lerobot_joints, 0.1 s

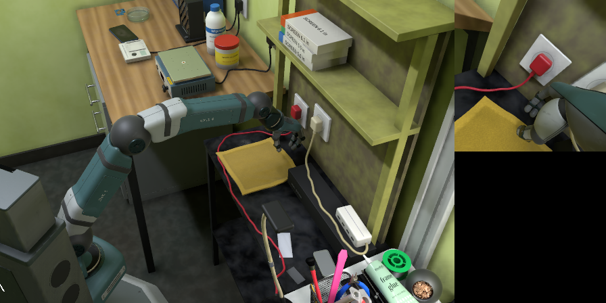R joints 39 32 69 42 4, 598 -417 711, 3 3 -100, 73 -68 0, 29, tips 15 25 124, 21 69 126, 4 69 125. Torso joints 194. Camera -496 -725 1672, 68 32 -66, 41 -91 -2
{"j1.pos": 39.3, "j2.pos": 31.7, "j3.pos": 69.0, "j4.pos": 42.1, "j5.pos": 4.4, "grip.pos": 31, "thumb_x.pos": 15.1, "thumb_y.pos": 24.7, "thumb_z.pos": 124.3, "index_x.pos": 21.1, "index_y.pos": 69.0, "index_z.pos": 125.7, "middle_x.pos": 4.2, "middle_y.pos": 69.1, "middle_z.pos": 125.4, "t1.pos": 194.5}

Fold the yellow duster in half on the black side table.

{"j1.pos": 39.4, "j2.pos": 31.5, "j3.pos": 69.5, "j4.pos": 42.1, "j5.pos": 4.0, "grip.pos": 31, "thumb_x.pos": 15.1, "thumb_y.pos": 24.4, "thumb_z.pos": 124.4, "index_x.pos": 21.0, "index_y.pos": 69.1, "index_z.pos": 126.2, "middle_x.pos": 4.2, "middle_y.pos": 69.0, "middle_z.pos": 125.5, "t1.pos": 194.5}
